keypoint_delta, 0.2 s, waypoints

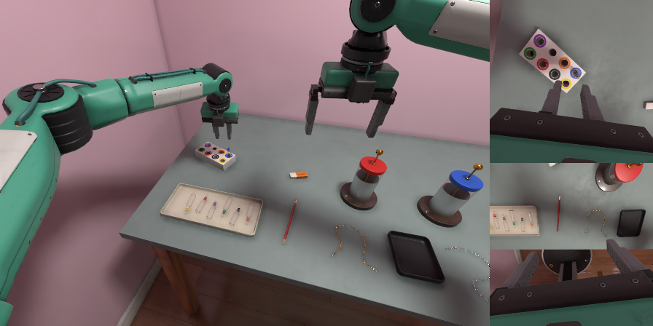R 188 248 387, 0 100 0, 100 0 -9, 110. L -74 444 655, 2 98 18, 100 -1 -8, 31. Camera 574, 0 66 75, 100 0 0

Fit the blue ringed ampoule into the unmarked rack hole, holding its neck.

R500500499499500501499500501 L512516508501500502501500502
